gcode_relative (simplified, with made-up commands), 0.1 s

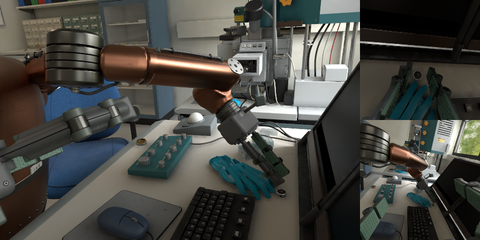R 585 -126 319, 16 98 -7, 89 -11 44, 138. L 798 268 61, 67 -15 -73, -22 -97 0, 35. Camera 812 -387 440, -35 87 -34, 93 35 -7

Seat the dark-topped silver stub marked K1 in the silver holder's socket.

T2 G91 G1 X0.8 Y-0.1 Z-6.9 A0.0 B0.0 C0.0 S35.8
